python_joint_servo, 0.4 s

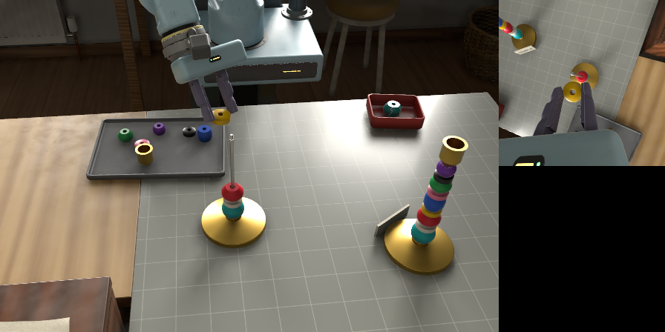R joints -9 37 -38 88 51 61 78, 694 -85 221, 54 29 -79, 46 -89 0, 28. Torso joints 449. Camera 1293 -91 656, -74 8 -67, 10 100 0
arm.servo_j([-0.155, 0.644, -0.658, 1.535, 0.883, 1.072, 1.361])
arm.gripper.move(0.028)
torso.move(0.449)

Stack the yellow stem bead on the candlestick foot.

arm.servo_j([-0.167, 0.655, -0.671, 1.517, 0.887, 1.076, 1.378])
arm.gripper.move(0.000)
